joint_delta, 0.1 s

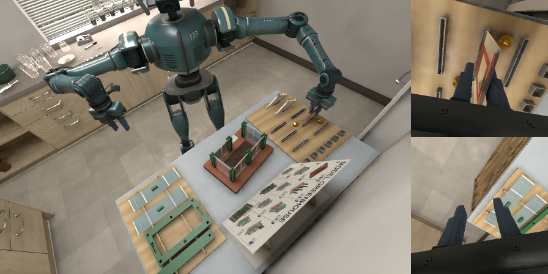R joints 100 74 -82 118 -79 104 -115, 369 -328 1093, 1 1 -100, 34 94 1, 40. L joints 79 77 -97 78 91 -72 -69, 421 543 883, 0 0 -100, 94 35 0, 19. Torso joints 427. Base. Camera 930 -43 1641, -59 4 -81, 25 96 -13

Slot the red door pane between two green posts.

L511499483499503507500482 B500500500
